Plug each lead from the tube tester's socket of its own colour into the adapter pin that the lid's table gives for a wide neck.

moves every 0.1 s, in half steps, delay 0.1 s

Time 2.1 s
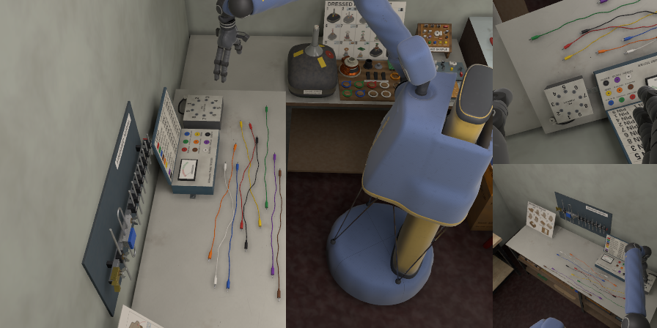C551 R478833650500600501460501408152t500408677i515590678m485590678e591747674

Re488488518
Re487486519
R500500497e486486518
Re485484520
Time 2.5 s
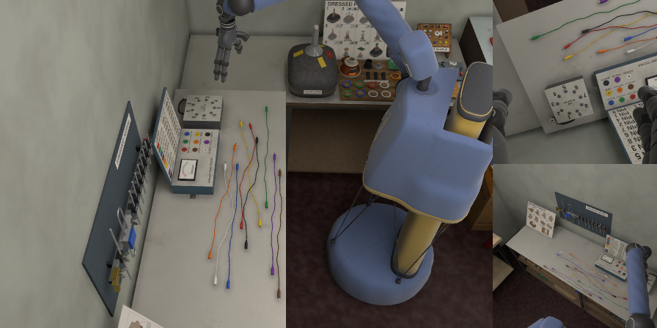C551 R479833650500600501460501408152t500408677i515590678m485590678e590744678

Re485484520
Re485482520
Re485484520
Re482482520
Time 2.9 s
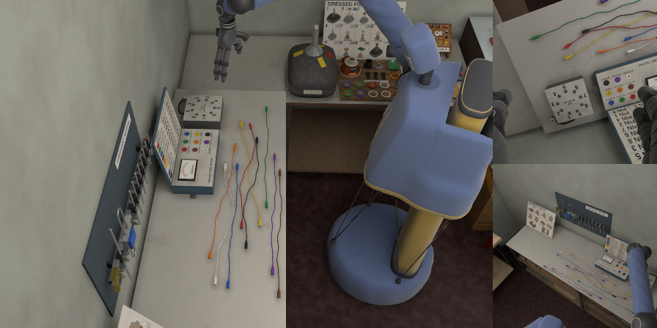C551 R478833650500600501460501408152t500408677i515590678m485590678e588739682

Re482482520
Re482482520
Re484482519
Re483482517
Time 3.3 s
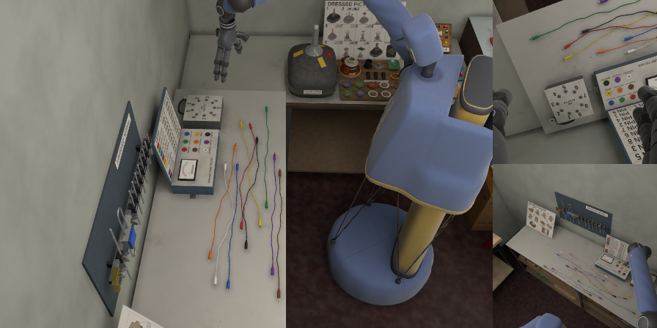C551 R478833650500600501460501408152t500408677i515590678m485590678e586735687

Re483482517
Re482482516
Re482482516
Re482484516
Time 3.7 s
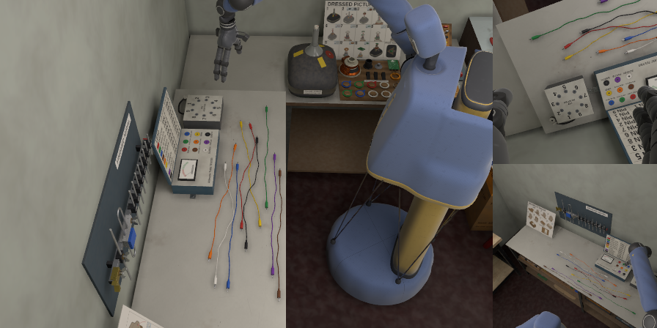C551 R478833650500600501460501408152t500408677i515590678m485590678e584729690

Re482484513
Re482484513
Re482484513
Re482484513
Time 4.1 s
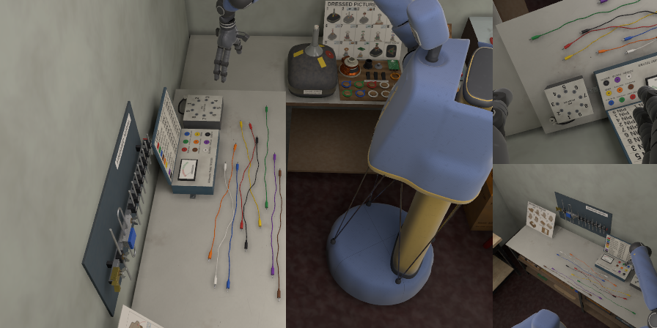C551 R478833650500600501460501408152t500408677i515590678m485590678e581725693

R500498497e481484511
Re481484511
Re483484510
Re481484508
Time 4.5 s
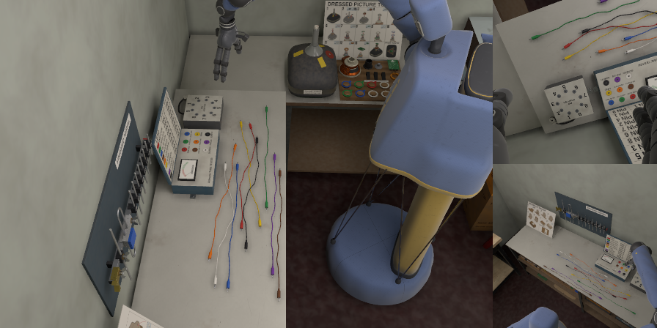C551 R478833650500600500460501408152t500408677i515590678m485590678e579720696

Re481484508
Re481484508
Re481486508
Re483486507
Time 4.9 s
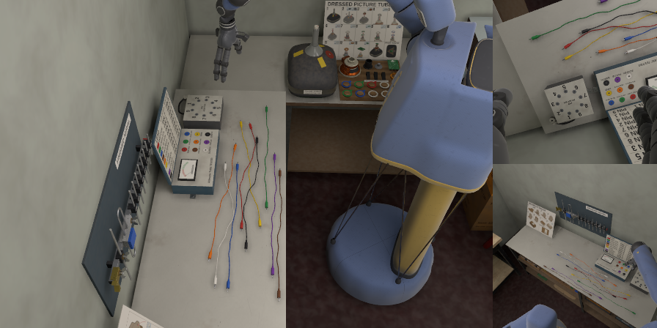C551 R478833650500600501460501408152t500408677i515590678m485590678e576716698

Re483486507
Re482486506
Re482486506
R500496497e482488506
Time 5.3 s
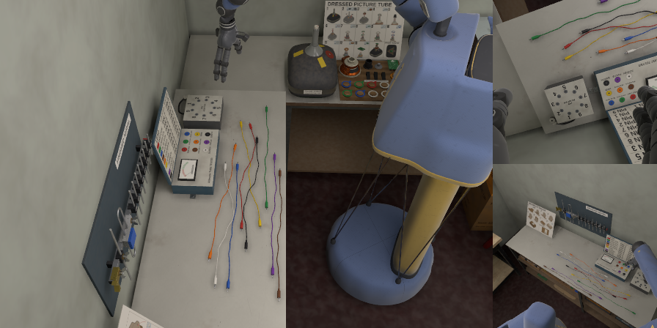C551 R479833650500600501460501408152t500408677i515590678m485590678e573711700

Re482488506
Re482486506
Re482486506
Re482488506
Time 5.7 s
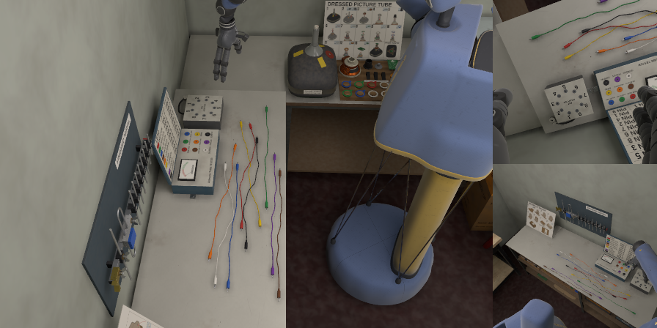C551 R478833650500600501460501408152t500408677i515590678m485590678e571707701

Re482488503
Re484486502
Re484490502
Re485494503
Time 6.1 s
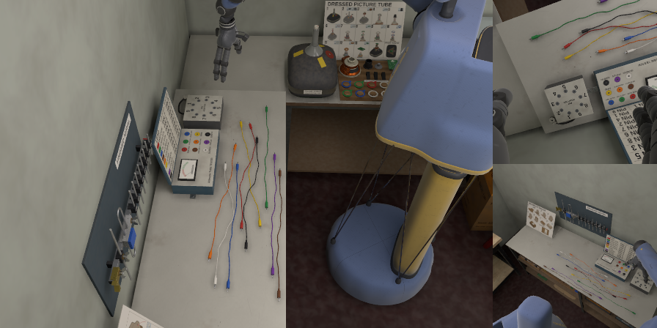C551 R478833650500600500460501408152t500408677i515590678m485590678e568703702

Re487494502
Re488494501
Re487496499
R502496496e490498500
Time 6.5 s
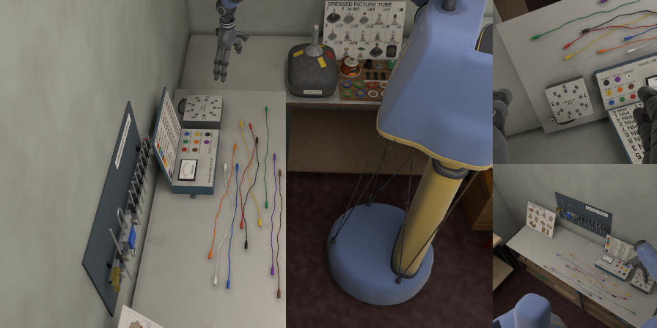C551 R479833650500600500460501408152t500408677i515590678m485590678e566701703

Re490498500
hold
R500494497e492500499
Re492502499
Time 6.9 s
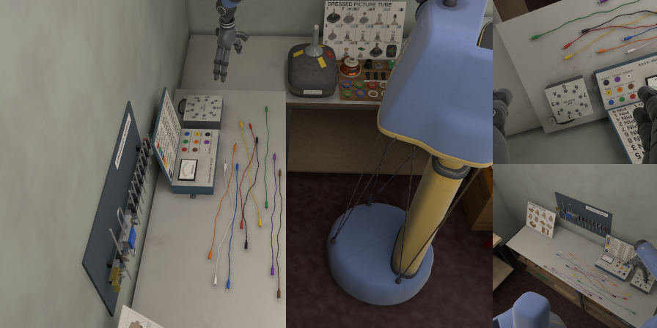C551 R479833650500600500460500408152t500408677i515590678m485590678e565699703

hold
Re492504499
hold
hold
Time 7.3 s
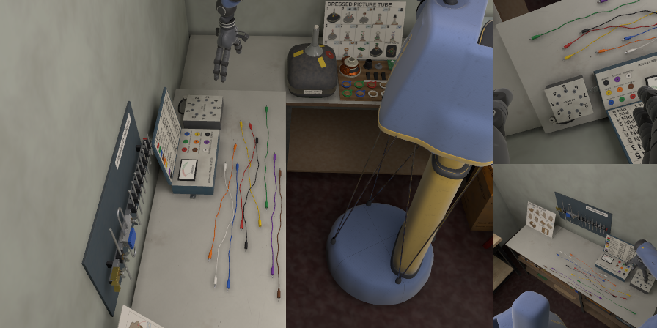C551 R478833650500600500460500408152t500408677i515590678m485590678e564698703

hold
hold
hold
B500502504
B501505514
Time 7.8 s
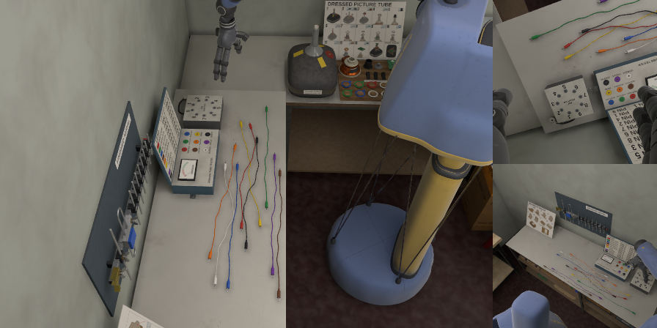C551 R478833650500600500460500408152t500408677i515590678m485590678e564698703

B503510527
B504515540
B505519551
B505522560
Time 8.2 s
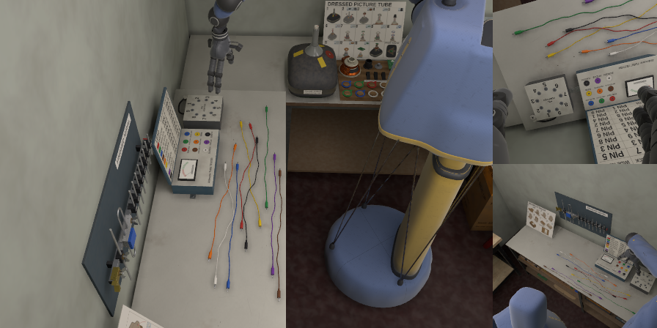C551 R470833628500600500469500405152t500408677i515590678m485590678e553698692

B506525568
B506528574
B506529578
B506529578
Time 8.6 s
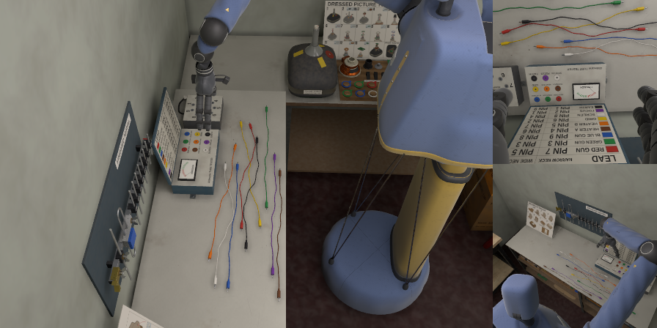C551 R460833577500600500489500401152t500408677i515590678m485590678e529698659

B506529577
B506528573
B506525566
B505522558
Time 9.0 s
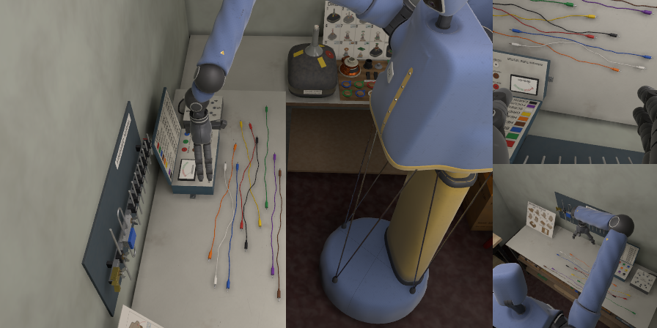C551 R461833521500600501511501401152t500408677i515590678m485590678e510698615

B504518549
B503513537
B502509524
B501504511
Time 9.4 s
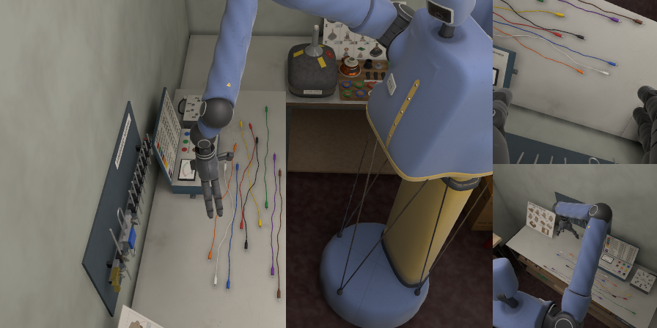C551 R467833488500600501524501403152t500408677i515590678m485590678e503698585

hold
hold
hold
hold
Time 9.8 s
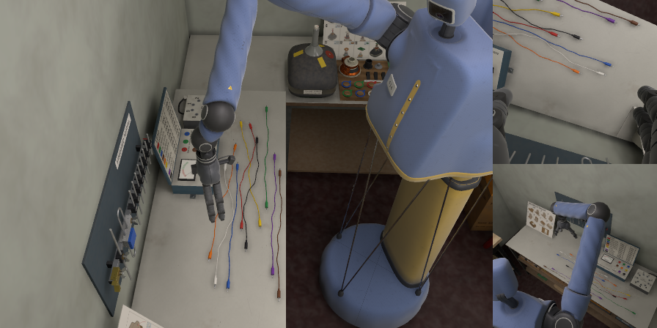C551 R468833486500600500525500403152t500408677i515590678m485590678e502698581

hold
hold
hold
hold
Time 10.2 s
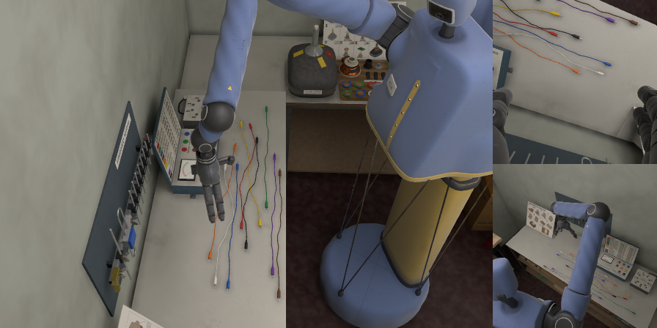C551 R468833486500600500525501403152t500408677i515590678m485590678e502698581

R511500509500496500500t500503500i500497500m500497500
R519508521500490500500t500512500i500489500m500489500
R526526530500484500500i500488500m500488500
R529544534500478500500t500510499i500489499m500489499
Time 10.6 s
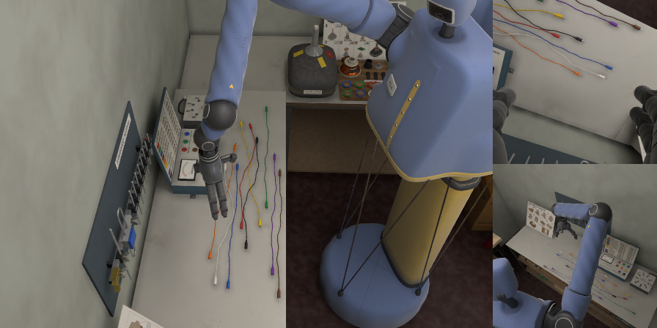C551 R470835489500600500529500404144t500416677i515583679m485583679e502698583

R529560534500470500500t500508499i500490499m500490499
R528566532499466498500t500507500i500489500m500489500e478540521
R525568529499466498500t500506500i500488500m500488500e471554528
R524568527498464501500t500506500i500487500m500487500
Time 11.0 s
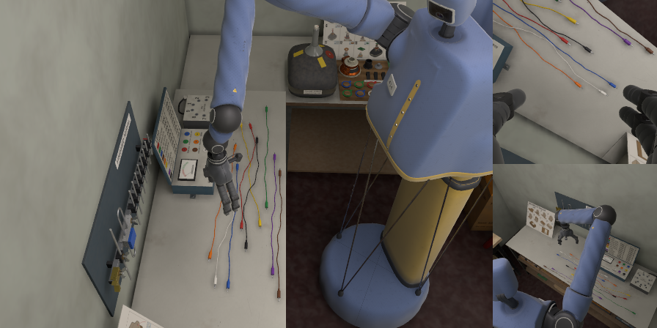C551 R475848497501600500550500413121t500426677i515569678m485569678e499702588

R523566525498464501500t500507500i500488500m500488500e479548515
R522564524500464500500t500508500i500488500m500488500e475562520
R521564522500464500500t500508500i500488500m500488500e476562517
R521566522500464500500t500509500i500488497m500488497e477564519
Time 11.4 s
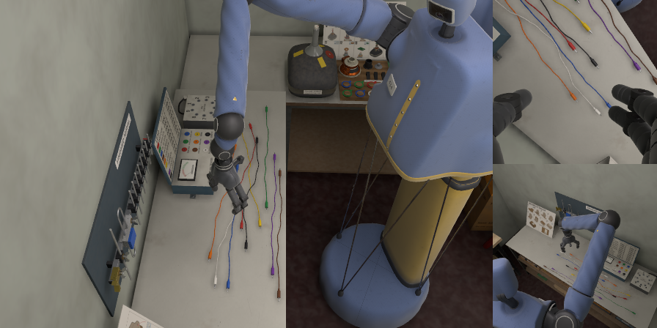C551 R479863502501600500571499430098t500434677i515555678m485555678e494713593

R519566521498464501500t500509500i500488491m500488491e478566518
R518568519498464501500t500510500i500487485m500487485e482560513
R518568519501464502500t500510500i500488485m500488485
R518570519501464502500t500510497i500489491m500489491e485562503
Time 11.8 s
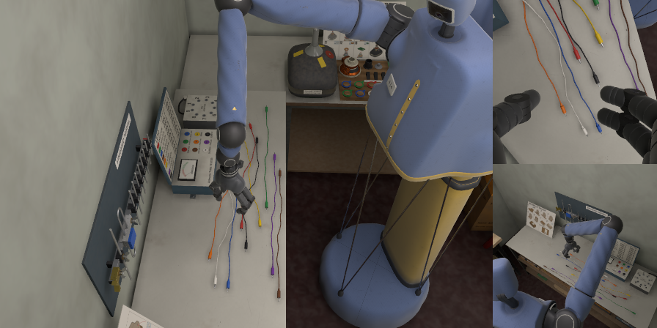C551 R483877507501600499587499451069t500446677i515537667m485537667e490725596

R518572519500464500500t500512490i500490496m500490496e483574514
R517576520500466500500t500512485i500494499m500494499e485574513
R516574518500470503500t500512485i500494499m500494499e487578516
R514572517500472503500t500510491i500495500m500495500e489580513
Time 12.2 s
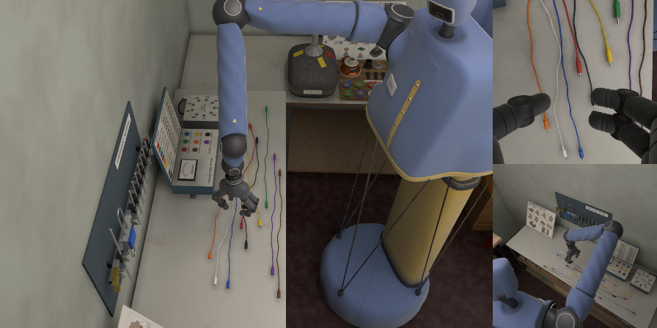C551 R486893511501600500597499476043t500461665i515527660m485527660e487738597

R512564514500476500500t500508496i500495500m500495500e493560507
R509550506500482500500t500506499e495556503
R507538503t500505500e495554511
R506526501t500507500e494548512
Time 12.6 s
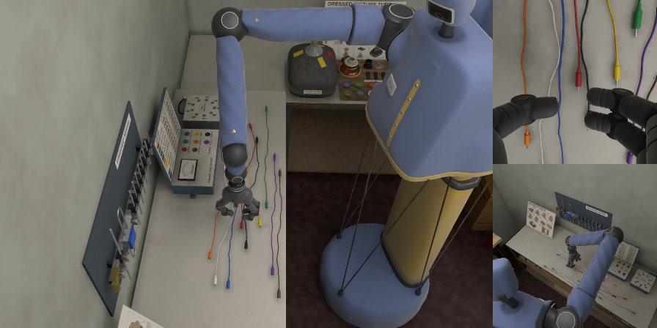C551 R488907514501600500600499491029t500471658i515522660m485522660e485751599

Rt500503499i500499499m500499499e499528508
R502502499t500503500i500499500m500499500
Rt500500499
Rt500502499i500498499m500498499
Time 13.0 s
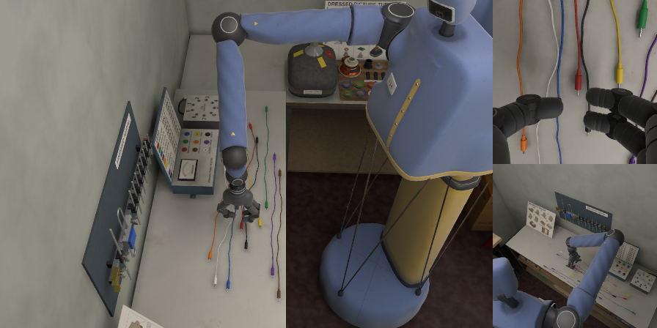C551 R488909514500600500600500491023t500476658i515521660m485521660e485757601

Rt500501500i500501500m500501500
Rt500501501i500501500m500501500
R503496498
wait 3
R506506505500498500500
R509516513
